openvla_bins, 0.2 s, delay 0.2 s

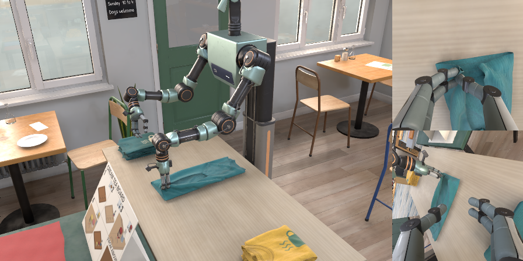R -288 12 1935, 32 90 -30, -66 44 61, 40, tips 0 -29 146, 12 28 147, -12 28 147. L -149 264 1727, 4 90 44, -30 -41 86, 0, tips 0 4 142, 12 -7 145, -12 -6 145. Base. Camera 1035, -4 -90 -43

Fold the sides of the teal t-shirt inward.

128 128 128 128 128 128 82 128 128 128 128 128 128 128 128 128 127 129 130 128 126 127 0 128 128 128 128 128 128 128 128 128 128 128 128
